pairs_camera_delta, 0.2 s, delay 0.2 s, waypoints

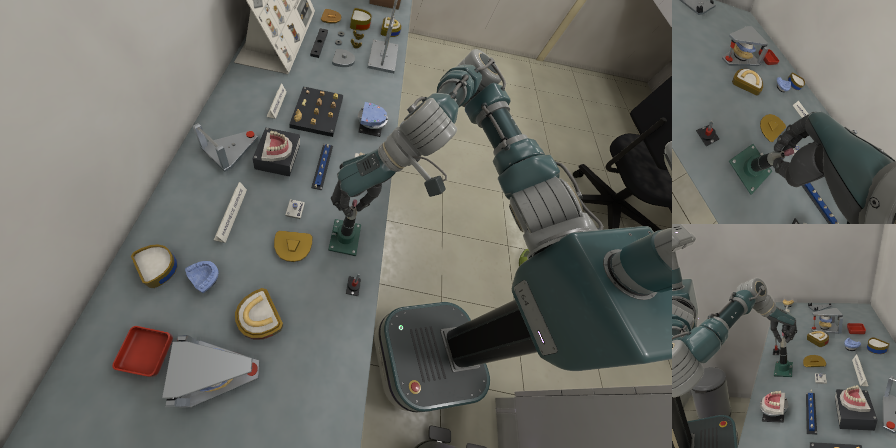R 36 -34 661, -10 50 86, -96 16 -21, 9, tips 15 34 123, 24 56 125, 7 59 126, -10 43 56, -22 42 51. Base. Camera 693, 10 -49 -87

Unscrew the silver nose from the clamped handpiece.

position x=+1 y=-2 z=-3 rotation rx=+0.0 ry=-0.5 rz=-0.1 grip=-9 thumb thumb_x=+4 thumb_y=+23 thumb_z=-9 index index_x=-4 index_y=-15 index_z=-6 middle middle_x=-2 middle_y=-18 middle_z=-10 ring ring_x=+0 ring_y=+0 ring_z=+0 little little_x=+1 little_y=+0 little_z=+0 | base forward=+0 left=+0 turn_left=+0.0
